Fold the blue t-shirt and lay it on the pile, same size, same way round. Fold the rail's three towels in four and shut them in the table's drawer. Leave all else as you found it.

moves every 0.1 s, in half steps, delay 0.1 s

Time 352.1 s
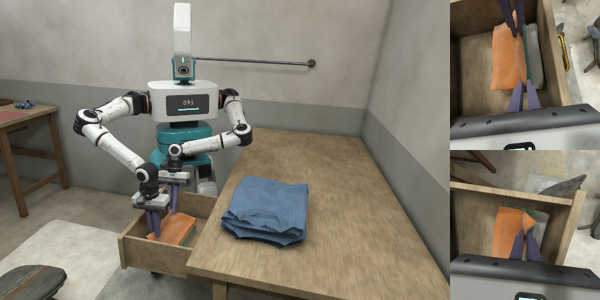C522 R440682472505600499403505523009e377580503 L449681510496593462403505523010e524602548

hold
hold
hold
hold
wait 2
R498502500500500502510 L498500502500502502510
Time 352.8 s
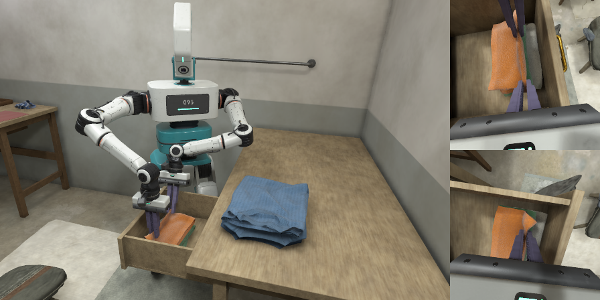C522 R439682472502600500403502523009e378580502 L448681510493593463403502523010e525603548

R498502500500500502519 L498502502500502504518
R496502500500500504500 L498502502
R494500500502500504516 L496500502502500502521
R494496502 L492494502
R492490504500500500503 L490490501500500500507
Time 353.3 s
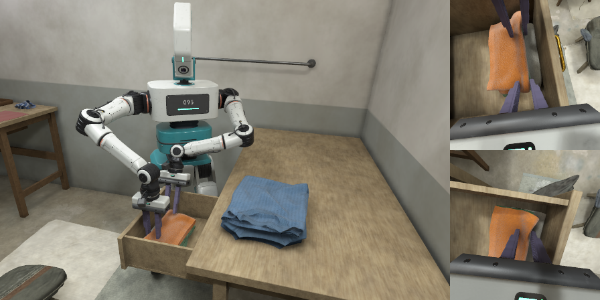C522 R438682472500600500403500523030e379580502 L447681510491593464403500523031e525603549

R490482503 L488482501
R490474501 L490474503
R494464502500500498500 L496464502
R500456502500500496500 L500456500500500496500
R504444498498500496500 L504444498498498494500
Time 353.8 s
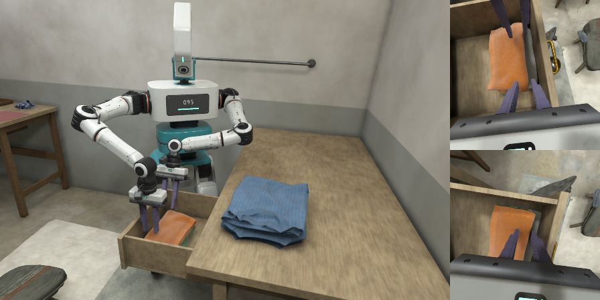C522 R436675473501600500403501523033e375576503 L445674511492593464403501523035e524601547

R504434498498500496500 L502436498498500496500
R504430500500500496500 L504430498498500496500
R504432500500500496500 L504432498500500496500
R504440498500500496500 L504440500500500496500
R504452498500500496500 L502452500498500496500
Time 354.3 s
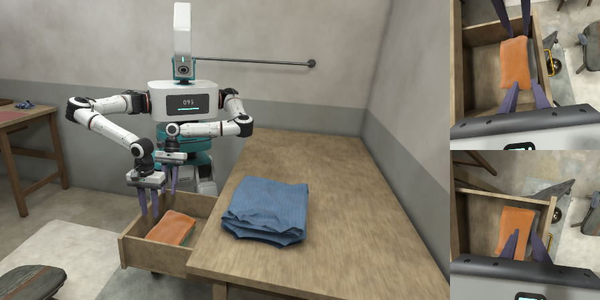C522 R437657472505600499403505523033e369569505 L446656510496593463403505523035e523591545

R502474500 L500474500
R500492500 L500492500500500498500
R500500500500500500500 L502500498
hold
hold
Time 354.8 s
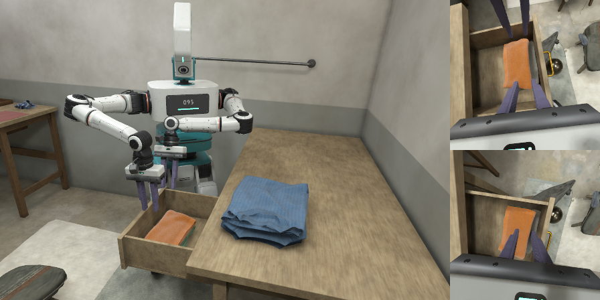C522 R437652472507600499403507523033e368567506 L446651510498592462403507523035e523588544

hold
R485502511498500494500 L519484511502504500504
R468502524497500488500e442500527 L541466522504508500508
R458500534497500486500 L556456529504508498500e563470514
R452500539497500488500 L564450534502508498511
R445502541497500488500 L570446538504508498500
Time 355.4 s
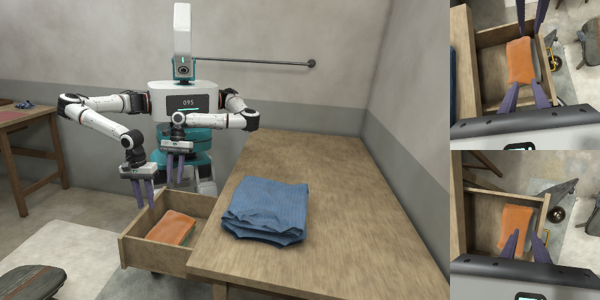C522 R431652477514599497404514523033e357567512 L454645514496593464404507528035e532584546

R443502543499500488500 L574446540504508498504
R447502545499500486500 L576448539504508498500
R451504543497500486500 L576454537504510498503
R460504538497500488500 L574460532504508496500
R468506532499500490500 L574466532504506496500
